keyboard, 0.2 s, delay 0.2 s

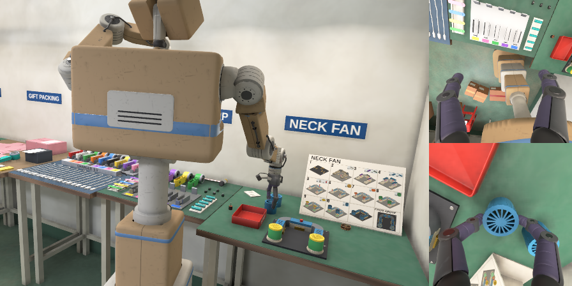R 303 512 1303, 0 100 0, -11 0 99, 52, tips 0 -34 146, 0 34 147. L -235 99 1321, 0 100 0, 99 0 -16, 126, tips 0 75 146, 0 -74 147. Base. Camera 558, 1 18 98, 100 -7 0

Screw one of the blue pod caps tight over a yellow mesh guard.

R> s1 x15
